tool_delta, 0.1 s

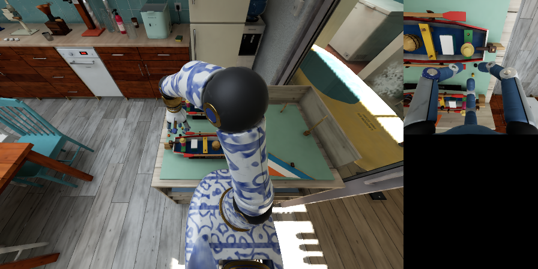R -111 552 391, 0 100 -1, -89 1 46, 33, tips 0 -24 147, 21 12 147, -21 12 146. Base. Head 0 57. Camera 1594, 0 84 55, 100 0 0

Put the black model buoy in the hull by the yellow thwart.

R481520498500500545501t500500500i500500500m500500500 B500500500
